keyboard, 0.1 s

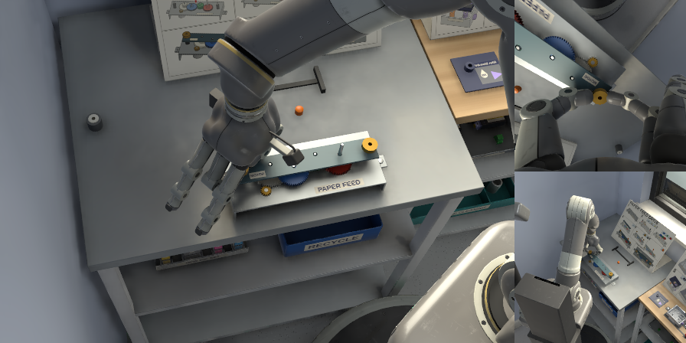R 7 939 522, -3 100 -3, -68 -4 -73, 19, tips 0 -23 157, 30 115 165, 0 20 159, -30 119 162. Base. Camera 1004, 3 87 49, 100 -4 0

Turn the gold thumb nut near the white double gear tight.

> d1 r1 e12 x15 index 0 -1 1 ring 0 -2 2
